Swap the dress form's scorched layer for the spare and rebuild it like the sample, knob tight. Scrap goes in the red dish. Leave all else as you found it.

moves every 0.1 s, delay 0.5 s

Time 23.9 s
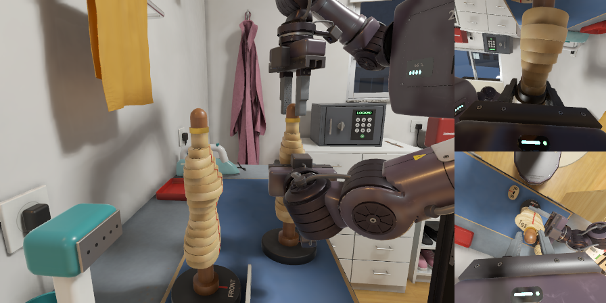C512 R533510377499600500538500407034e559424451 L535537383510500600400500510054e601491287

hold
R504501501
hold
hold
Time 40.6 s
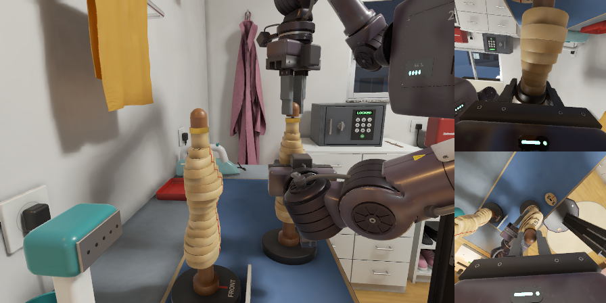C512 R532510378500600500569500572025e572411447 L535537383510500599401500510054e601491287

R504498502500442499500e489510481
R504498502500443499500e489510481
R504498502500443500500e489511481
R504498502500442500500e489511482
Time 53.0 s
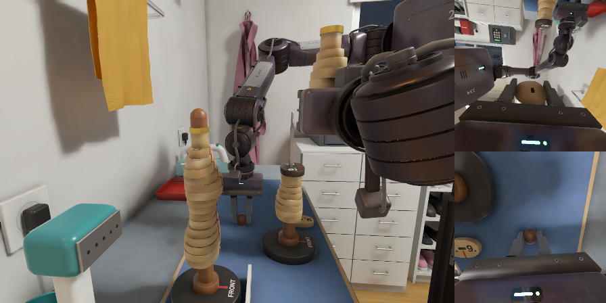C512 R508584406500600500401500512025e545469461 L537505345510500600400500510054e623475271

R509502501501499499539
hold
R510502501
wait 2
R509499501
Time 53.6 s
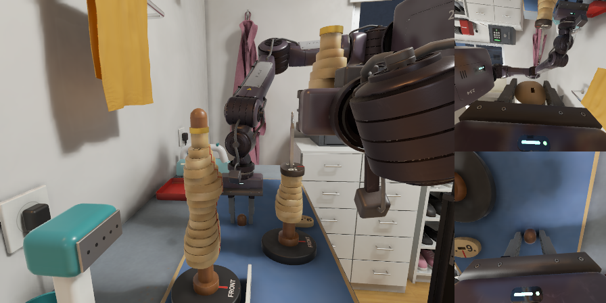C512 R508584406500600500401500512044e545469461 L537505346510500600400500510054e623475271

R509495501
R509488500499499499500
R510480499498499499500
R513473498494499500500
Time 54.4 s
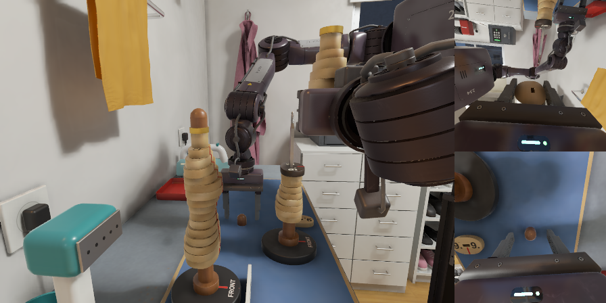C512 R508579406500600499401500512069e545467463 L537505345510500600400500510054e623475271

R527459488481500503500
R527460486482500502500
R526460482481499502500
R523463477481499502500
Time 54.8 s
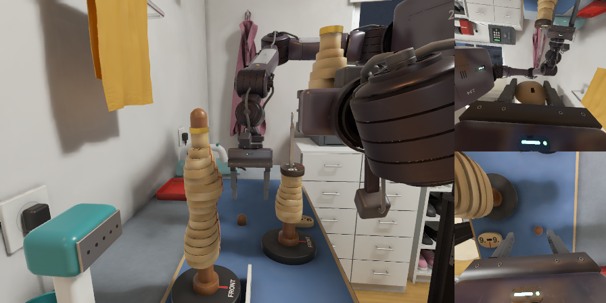C512 R515564402498598480401500512069e549461477 L537505345510500600400500510054e623475271

R519467474482500502500
R514473476484500502500e496502496
R509482482489500501500
R505490490494500501500
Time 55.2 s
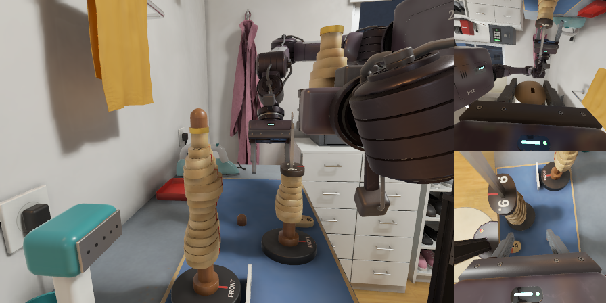C512 R527545396494588453401500511069e560461497 L537505346510500599401500510054e623475271

R503497496497500500500
hold
hold
hold
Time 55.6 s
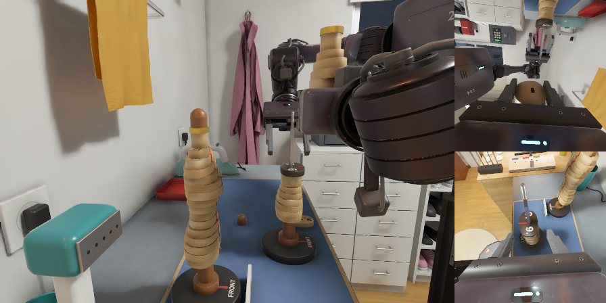C512 R534531386492573432401500511069e567463505 L537505346510500599401500510054e623475271

hold
hold
hold
R501503499
R501505497
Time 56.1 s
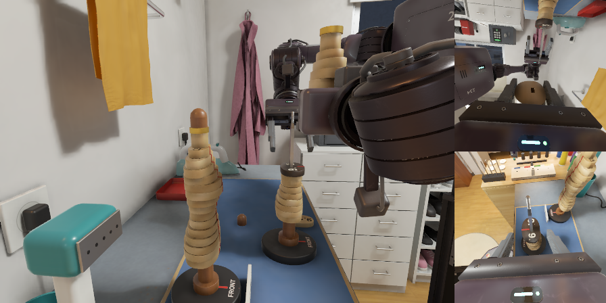C512 R534530384492571430401500511069e568463505 L537505346510500599401500510054e623475271

R501508495
R501510492500501500500
R501512491
R501512491
R501510493
R501508494
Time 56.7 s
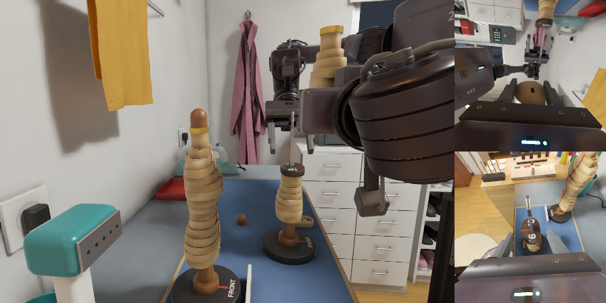C512 R534531382492571430401500511069e567463504 L537505346510500599401500510054e623475271

R501505496
R501504498 L502500500
hold
hold
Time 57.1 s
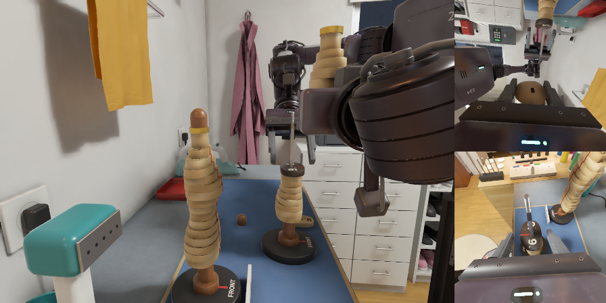C512 R534536378492571430401500512069e563465500 L537505346510500599401500510054e623475271

hold
R502501502500501500460
R502501501500501500460
R502501501500500500460
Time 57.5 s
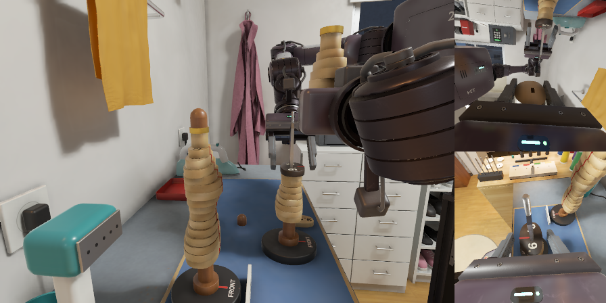C512 R533538376492571430401500512069e561466498 L537505346510500599401500510054e623475271

hold
R502501502500500500460
R502501501500500500460
R503501501500500500490
R503501501500500500490
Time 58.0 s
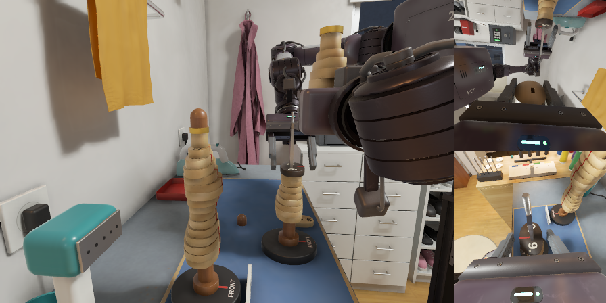C512 R534538376491571430401500513069e561466498 L537505346510500599401500510054e623475271

R503498501500500500490
R503494501
R503487501
R503479501
R503473501
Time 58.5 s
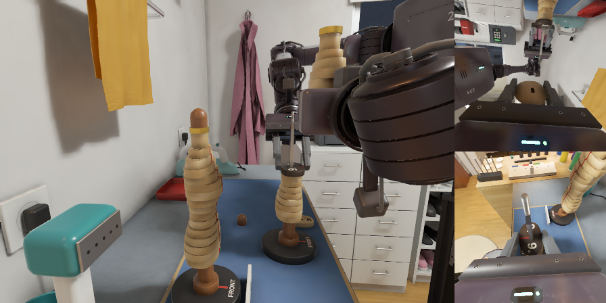C512 R533538376491570430401500513047e561466498 L537505346510500599400500510054e623475271

R503471501
R503470501
R503470501
R503470501e491486487
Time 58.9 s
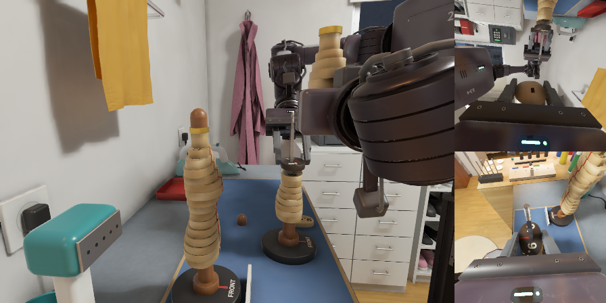C512 R533534376491570430401500513047e561465499 L537505346510500600400500510054e623475271

R503470501
R503473501
R502477502
R497485507500501500500
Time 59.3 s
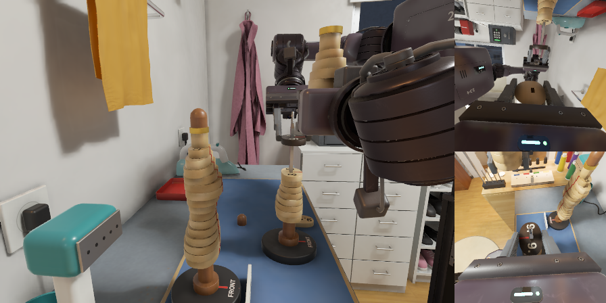C512 R533521376491570430401500513047e563461500 L537505346510500600400500510054e623475271

R491496514500503500500
R483508524500504500500
R477519533500506500500
R473529539501508499500
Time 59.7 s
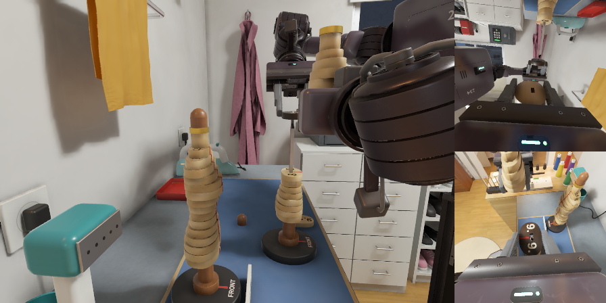C512 R533508376491571430401500513047e564455500 L537505346510500600400500510054e623475271

R470529539501508500500 L501500501499500500500
R471527539500508500500
R473526539500508500500
R473525539500509500500e491504494
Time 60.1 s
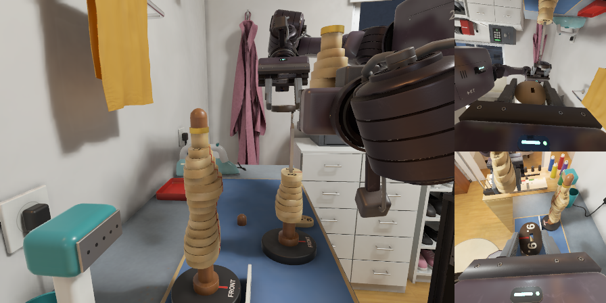C512 R527507383488569429401500517047e568456504 L538505346510500599401500510054e623475271

R473525539500509500500e488502493
R472525539500509501500
R472526540501510500500
R471525540501510500500
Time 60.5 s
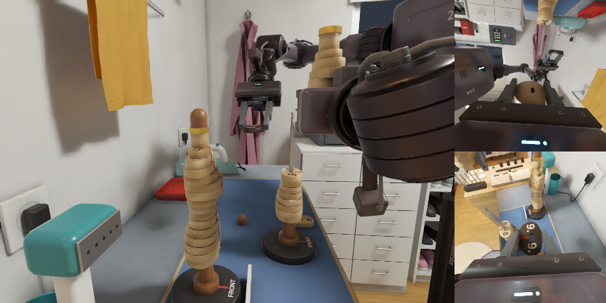C512 R513520399480571432404501529047e575463511 L537505346510500599401500510054e622475271

R472523539500510500500
R472523540500511500500
R472522541500512500500
R472522540500512500500 L502500499
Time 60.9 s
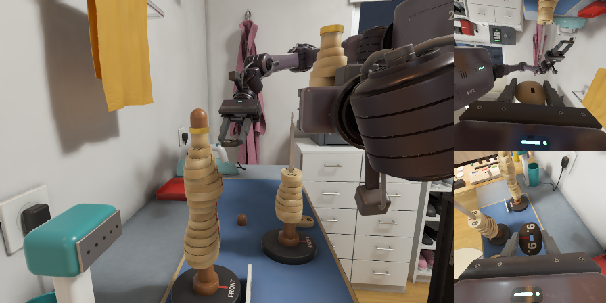C512 R499531416471571435409500541047e580466515 L537505346510500600400500510054e623475271

R472521540500513500500
R471521541500515501500e466504478
R471520542501516501500e465507476
R472520542501517500500e464511474
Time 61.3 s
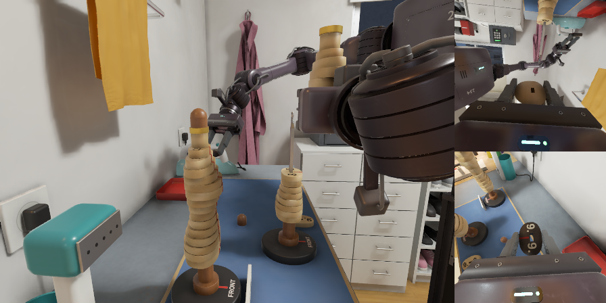C512 R485542433461571441417500556047e581468515 L537505346510500599401500510054e623475271

R474524541500518500500e461514471
R477527538500518500500e463517469
R482531532501516500500
R489529521500511500500
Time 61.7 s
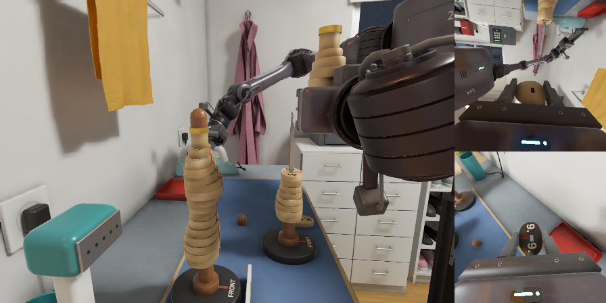C512 R470552450449571450430500572047e578470514 L537505346510500600400500510054e622475271

R495522510500506500500
R500513504
R503505500
hold
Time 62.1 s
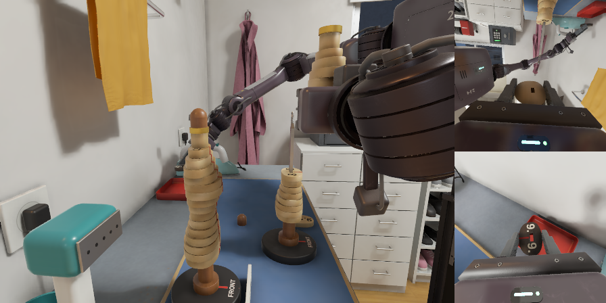C512 R457563467439571465451501587047e573473510 L537505346510500600400500510054e623474271

hold
hold
hold
R506501493
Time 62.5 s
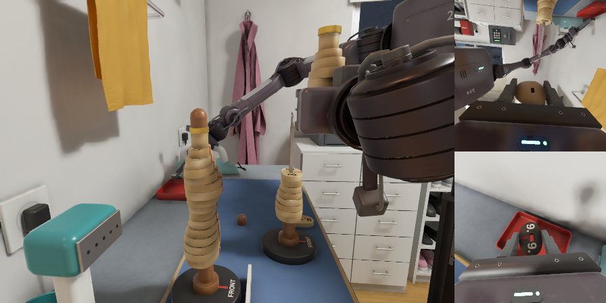C512 R453571473435571471459500591047e568478506 L537505346510500600400500510054e623475271

R506501492
R506500491
hold
hold
hold
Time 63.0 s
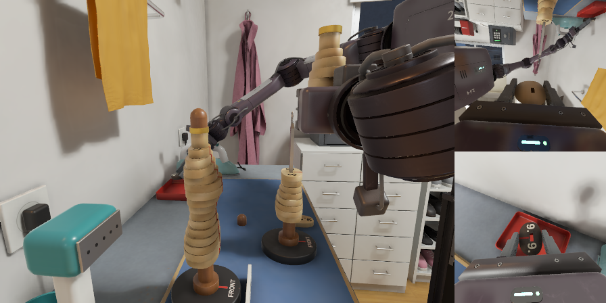C512 R453571473435571471459500591047e568478505 L537505346510500600400500510054e623475271

hold
hold
hold
R506501494
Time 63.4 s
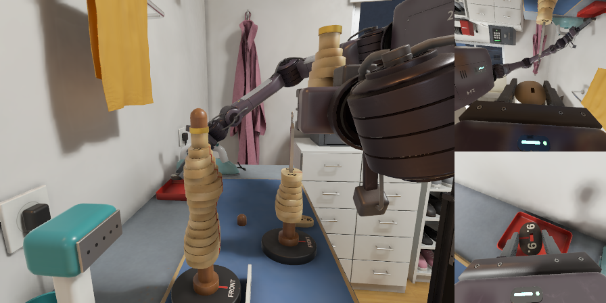C512 R453571472435571471459500591047e568478505 L537505346510500600400500510054e623475271

hold
R506501495
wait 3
R506504495
R506509495
R506514494
R507518494
R507520493499498499500
R507520491
R508517490
R509514488
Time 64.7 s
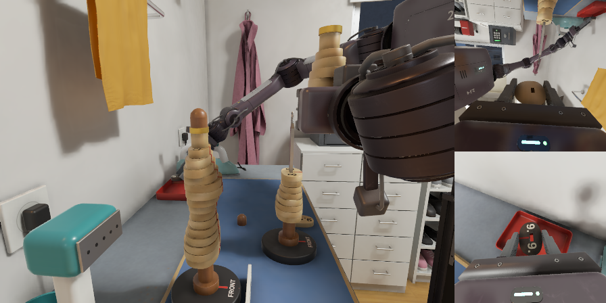C512 R453573472436571471459500591047e568479505 L537505346510500600400500510054e623475271

R510509486498498499500
R510506485
R509503486
R509503485
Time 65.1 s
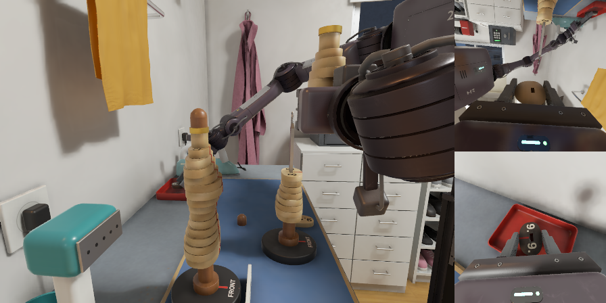C512 R453581473436571471459500591047e566484502 L537505346510500600400500510054e623475271

hold
hold
hold
hold
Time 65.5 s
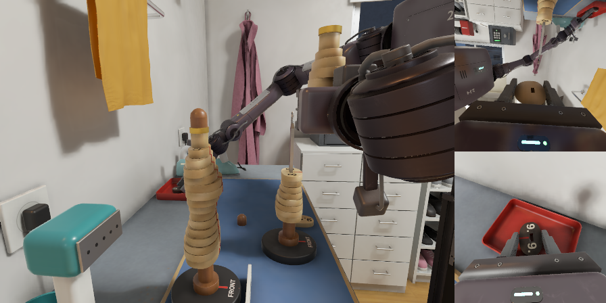C512 R453584473436571471460500592047e565486500 L537505346510500600400500510054e623475271

R510503484498497499519
hold
hold
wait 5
R509498486
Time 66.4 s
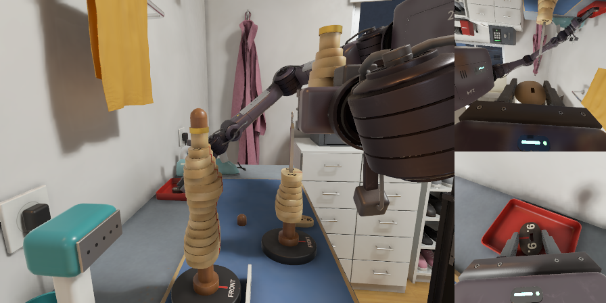C512 R453585473435571471460500592047e565486500 L537505346510500600400500510054e622475271

R509493487
R509485488500497500500
R509476488
R514470487501496500500
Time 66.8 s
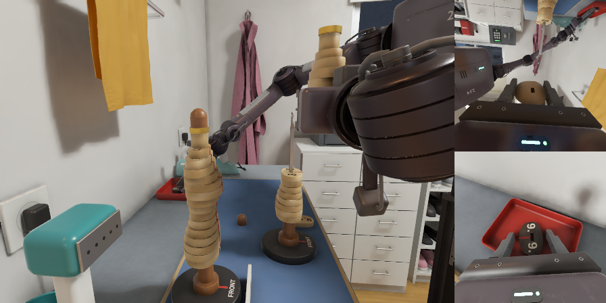C512 R453585473436571471460501592066e565486500 L537505346510500600400500510054e623475271

R520466484503494501500
R528469476503491501500
R535474469502489500500
R539480468501489499500
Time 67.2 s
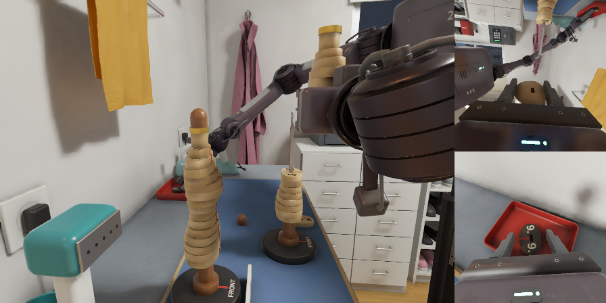C512 R453581474435571472460500591066e566484502 L537505346510500600400500510054e623475271

R540485467501490499500
R542489466500490499500
R543493465499490498500
R544496466498491497500e486499493
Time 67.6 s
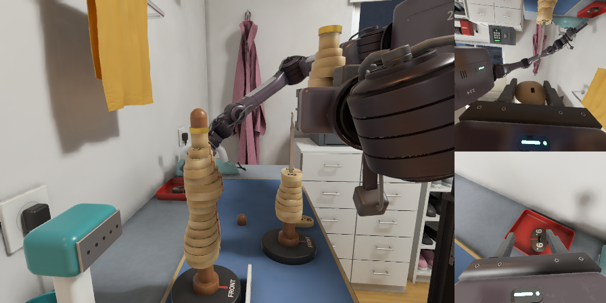C512 R460567467436570469453496588066e573476510 L537505346510500600400500510054e623475271

R545498466497491496500e484499492
R545500466498491496500
R546502466498490496500
R546503466498490496500
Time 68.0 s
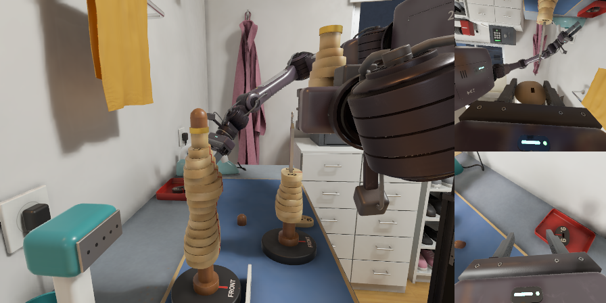C512 R478559452443571460439495579066e583472516 L537505346510500599401500510054e622475271

R547504468498490496500
R547506469498490496500
R547507469499489496500
R548510470501487497500
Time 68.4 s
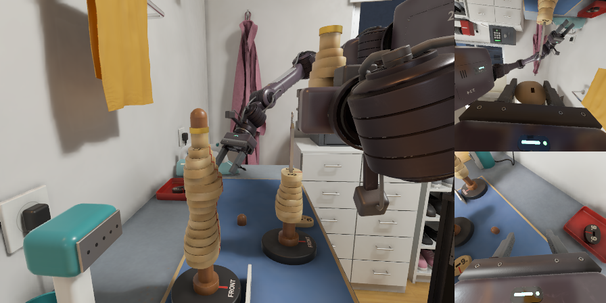C512 R497557437452573451429501570066e587472519 L537505346510500599401500510054e622475271

R547514472502485498500e462503480
R545519474504483499500e458504477
R539524478507482502500
R532525483508483503500
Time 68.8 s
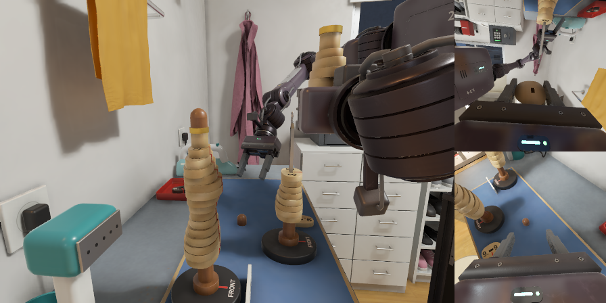C512 R517559423465574443419507559066e589472519 L537505346510500599401500510054e622475271

R521520490506486504500
R512513496504491503500
hold
hold
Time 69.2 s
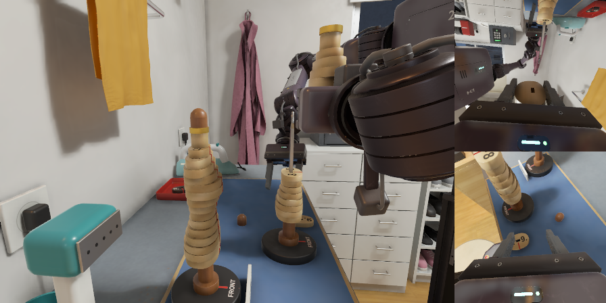C512 R537564410480577439408508539066e582473516 L537505346510500599401500510054e622475271

hold
hold
hold
hold
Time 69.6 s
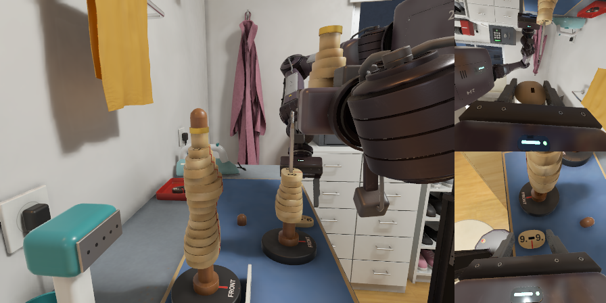C512 R547572404489582443402500520066e573476510 L537505346510500599401500510054e622475271

R502503503
R502503504
hold
hold
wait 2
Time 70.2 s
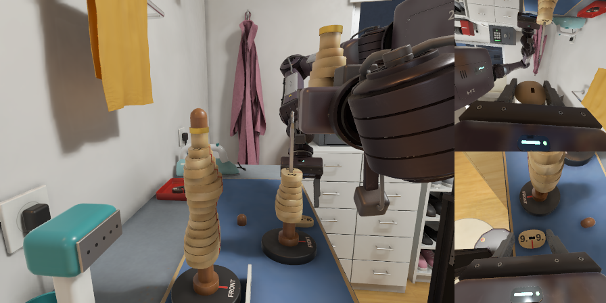C512 R547572405489582444402500520066e573476510 L537505346510500599401500510054e622475271

hold
hold
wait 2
R503502502
hold
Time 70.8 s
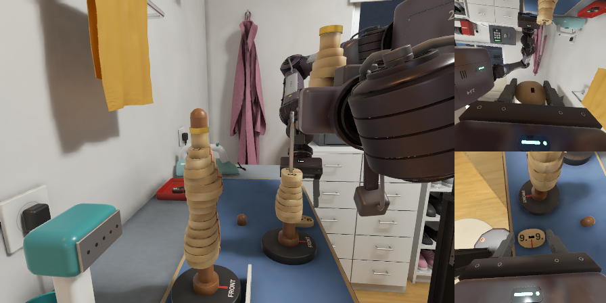C512 R547573405489582444402500520066e574476510 L537505346510500599401500510054e622475271

hold
hold
R502502501500500500525
hold
hold
R503501502
hold
hold
R502502502
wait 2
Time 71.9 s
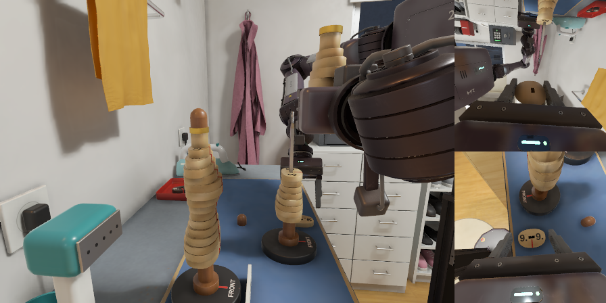C512 R547573405489582444402500520083e573476510 L537505346510500599401500510054e622475271

R502503501
R502506501
R502510500500499500500
R502514499
R501516499
R501516500
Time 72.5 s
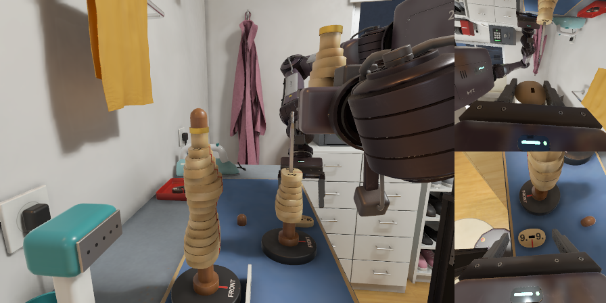C512 R547573405489582444402500520091e574476510 L537505346510500599401500510054e622475271

R502514501
R503511501
R503508502
R502505502
